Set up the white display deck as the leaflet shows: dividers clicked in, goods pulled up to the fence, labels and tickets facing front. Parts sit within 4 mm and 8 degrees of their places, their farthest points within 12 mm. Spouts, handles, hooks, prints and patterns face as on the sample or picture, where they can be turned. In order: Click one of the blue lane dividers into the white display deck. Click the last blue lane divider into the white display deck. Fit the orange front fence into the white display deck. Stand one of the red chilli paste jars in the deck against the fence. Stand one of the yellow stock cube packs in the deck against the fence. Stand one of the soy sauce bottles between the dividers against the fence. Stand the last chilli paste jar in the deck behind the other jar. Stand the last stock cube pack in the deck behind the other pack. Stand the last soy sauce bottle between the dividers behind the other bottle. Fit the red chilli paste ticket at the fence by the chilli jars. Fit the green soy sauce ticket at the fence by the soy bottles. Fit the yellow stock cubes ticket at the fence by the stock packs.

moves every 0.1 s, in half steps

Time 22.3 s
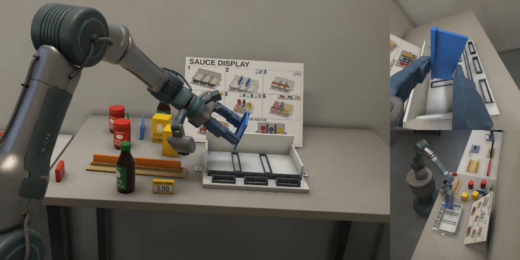C523 R537619514581559506476543413050e446536435

R532504480464494483500
R531506479463494485500
R531506479463494485500
R531508479463496485500
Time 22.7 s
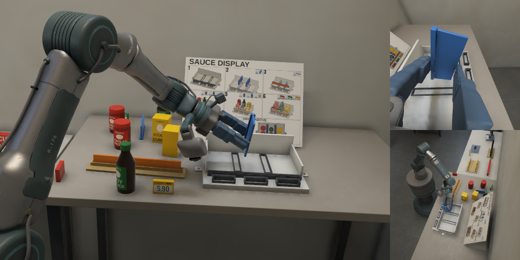C523 R543621510586550496483521404050e449540439

R530512480466498485500
R527516483469498487500
R520518485476500491500
R512520489484500492500
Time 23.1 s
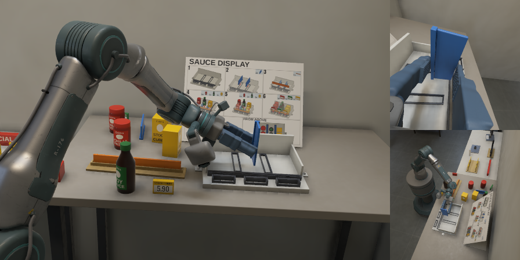C523 R548625507590542488485503401050e452545445

R505512494
hold
hold
hold
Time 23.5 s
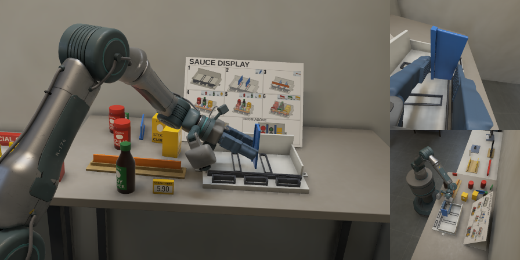C523 R549626507591540487485501401050e453546446

hold
R497510500500500503500
R499524502
R499528502500498503500
R498524499
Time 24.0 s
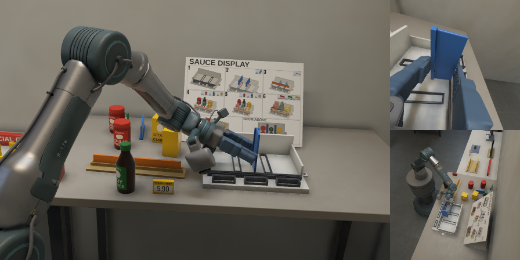C523 R549629508590541487485501401050e454548448

R497522497
R498526499
hold
hold
